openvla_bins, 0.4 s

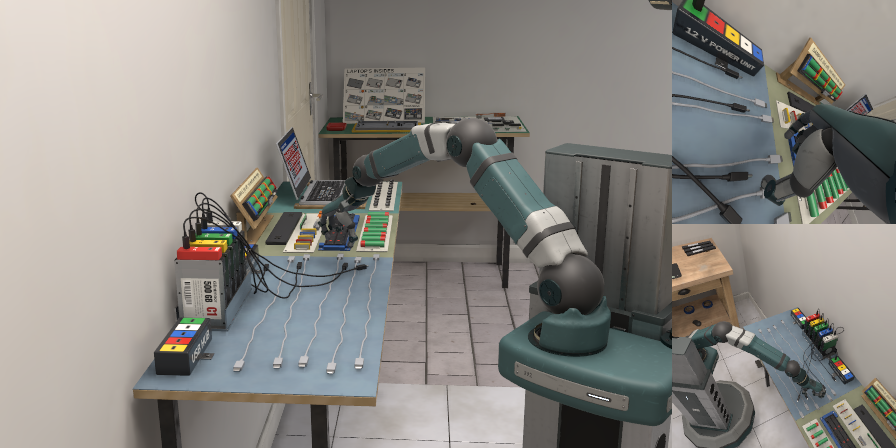R 7 42 2009, 9 91 40, -70 -23 68, 44, tips 15 7 119, 15 87 120, 7 44 74. Base. Camera 681, -2 -96 -29

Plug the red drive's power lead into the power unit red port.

131 131 132 128 125 124 116 128 128 128 128 128 128 128 128 128 128 128 128
